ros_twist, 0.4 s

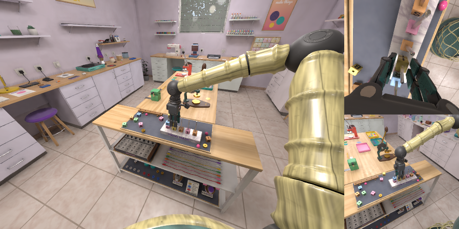R 693 -154 102, -1 0 -100, -84 55 1, 36. Base. Head -12 36. Camera 136 -19 578, 79 -17 -59, -21 -98 0

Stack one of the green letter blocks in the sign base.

twist: {linear: {x: 0.010, y: 0.025, z: 0.161}, angular: {x: 0.00, y: 0.00, z: 0.04}}
gripper: {position: 0.040}
cmd_vel: {linear: {x: 0.000, y: 0.000}, angular: {z: 0.000}}
head: {pan: 0.00, tilt: 0.00}
